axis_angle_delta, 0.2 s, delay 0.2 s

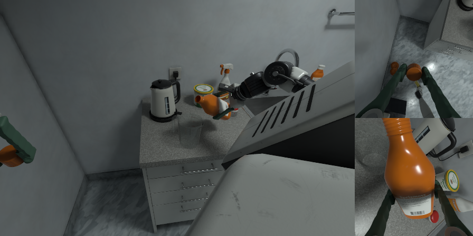R 419 -762 176, 66 -16 -73, 50 -63 60, 98. L 537 -57 372, 25 -19 -95, -64 -77 -1, 37. Camera 138 -71 629, 49 -65 -59, -80 -60 0

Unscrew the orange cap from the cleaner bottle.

right position: -0.1 -0.7 -0.7; rotation: -0.87 0.46 -0.17 5.2; gripper: 8.4
left position: -0.1 0.1 0.0; gripper: 2.4
